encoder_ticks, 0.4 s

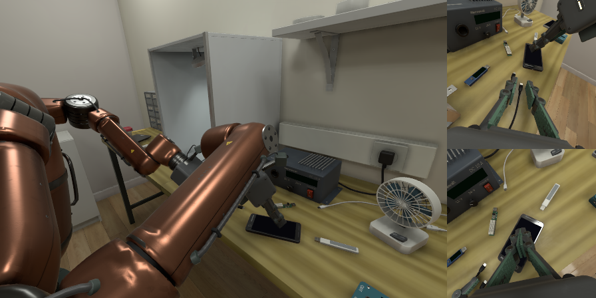R joints -39 53 57 115 -123 80 34, 295 -710 27, 32 -39 -87, -77 -63 0, 0. L joints 105 -17 -99 71 51 -15 -131, 334 -554 18, -8 -80 -60, -99 11 0, 24. Torso joints 261. Camera -140 -737 393, 87 33 -36, 33 -94 -7
1609,2647,2698,3361,650,2962,2437,0,3240,1860,922,2861,2632,1879,552,24,261

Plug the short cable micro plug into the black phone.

1610,2644,2694,3361,647,2958,2436,0,3237,1859,922,2860,2629,1878,553,24,261
